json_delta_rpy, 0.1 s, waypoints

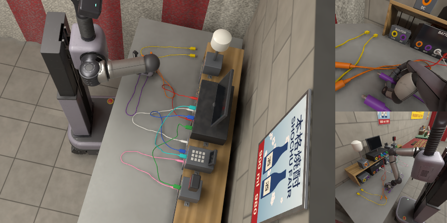R 352 97 -3, 16 46 -88, 95 -31 1, 2, tips 15 27 89, 15 47 91, 6 37 56, -9 34 50. Base. Camera 318 -1008 1816, 7 42 -91, 100 -1 7

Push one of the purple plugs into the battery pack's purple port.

{"arm": {"position": {"x": 0.8, "y": -0.6, "z": 14.1}, "rotation": {"roll": 0.3, "pitch": 0.4, "yaw": -0.8}, "grip": 0.00, "thumb": {"thumb_x": 1.0, "thumb_y": 16.0, "thumb_z": -8.0}, "index": {"index_x": 3.2, "index_y": -14.5, "index_z": -9.2}, "middle": {"middle_x": 0.0, "middle_y": 0.0, "middle_z": -0.3}, "ring": {"ring_x": 0.0, "ring_y": 1.1, "ring_z": -1.9}}, "base": {"forward": -0.1, "left": 0.3, "turn_left": 0.0}}
